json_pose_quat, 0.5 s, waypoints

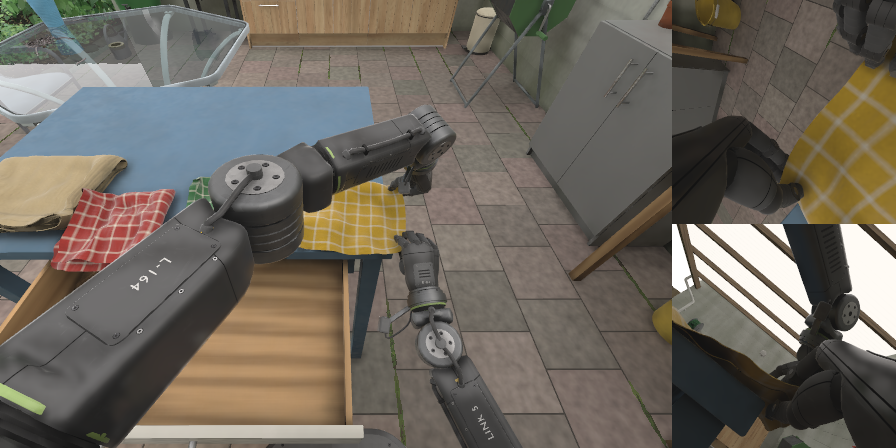R 481 -130 800, 91 10 -41, 41 5 91, 0, tips 13 31 106, 19 42 105, 4 40 106, -11 38 102, -24 40 92. L 610 -136 816, 44 50 -75, -8 85 52, 6, tips 13 -28 105, 17 -46 106, 4 -46 106, -11 -47 102, -23 -53 92. Base. Head 0 50. Camera 130 -2 1270, 64 0 -77, 0 -100 0
{"right": {"position": [0.481, -0.130, 0.800], "rotation": [0.364, 0.561, 0.625, 0.404], "gripper": 0.000, "thumb": [0.013, 0.031, 0.106], "index": [0.019, 0.042, 0.105], "middle": [0.004, 0.040, 0.106], "ring": [-0.011, 0.038, 0.102], "little": [-0.024, 0.040, 0.092]}, "left": {"position": [0.610, -0.136, 0.816], "rotation": [0.228, 0.025, 0.934, 0.273], "gripper": 0.006, "thumb": [0.013, -0.028, 0.105], "index": [0.017, -0.046, 0.106], "middle": [0.004, -0.046, 0.106], "ring": [-0.011, -0.047, 0.102], "little": [-0.023, -0.053, 0.092]}, "base": [0.000, 0.000, 0.000], "head": [0.000, 0.871]}

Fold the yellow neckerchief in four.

{"right": {"position": [0.482, -0.129, 0.800], "rotation": [0.364, 0.560, 0.625, 0.404], "thumb": [0.014, 0.051, 0.098], "index": [0.017, 0.033, 0.102], "middle": [0.004, 0.033, 0.102], "little": [-0.023, 0.040, 0.092]}, "left": {"position": [0.610, -0.141, 0.813], "rotation": [0.228, 0.023, 0.936, 0.267], "gripper": 0.000, "thumb": [0.013, -0.037, 0.104], "index": [0.017, -0.038, 0.105], "middle": [0.004, -0.038, 0.106], "ring": [-0.011, -0.039, 0.102], "little": [-0.023, -0.043, 0.092]}, "head": [-0.003, 0.871]}
